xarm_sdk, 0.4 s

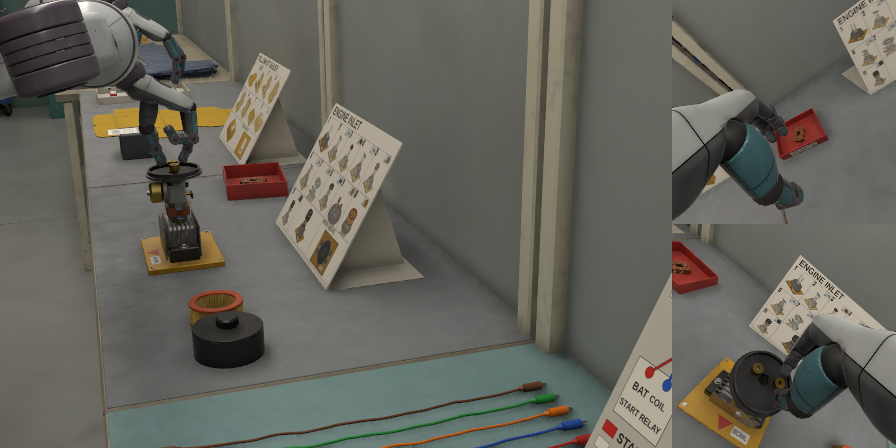R 588 -107 217, -1 -2 -100, 100 9 -1, 10, tips 21 36 153, 24 80 155, 9 54 93. L 614 336 305, 0 0 -100, -100 5 0, 80, tips 21 -8 153, 34 -108 155, 9 -108 154. Base. Camera 382 -1827 628, 28 91 -31, 95 -31 -3
right.set_servo_cartesian([588.4, -107.1, 216.7, -179.4, 0.9, 95.3])
right.set_gripper_position(74)
right.move_thumb(21.2, 36.2, 152.7)
right.move_index(23.6, 79.9, 154.6)
right.move_middle(8.6, 54.1, 92.9)
left.set_servo_cartesian([614.2, 336.5, 305.3, 179.8, 0.1, -92.8])
left.set_gripper_position(569)
left.move_thumb(21.1, -8.2, 153.3)
left.move_index(33.6, -108.2, 154.5)
left.move_middle(9.1, -108.3, 154.4)
base.move(0.0, 0.0, 0.0)

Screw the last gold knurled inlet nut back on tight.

right.set_servo_cartesian([590.0, -107.8, 203.9, -179.7, -0.5, 132.0])
right.set_gripper_position(41)
right.move_thumb(21.2, 39.2, 152.7)
right.move_index(23.6, 75.9, 154.6)
right.move_middle(8.6, 54.1, 93.1)
left.set_servo_cartesian([614.5, 336.8, 305.3, 179.7, 0.2, -92.8])
left.set_gripper_position(568)
left.move_thumb(21.2, -7.9, 153.3)
left.move_index(34.1, -108.3, 154.5)
left.move_middle(9.1, -108.4, 154.5)
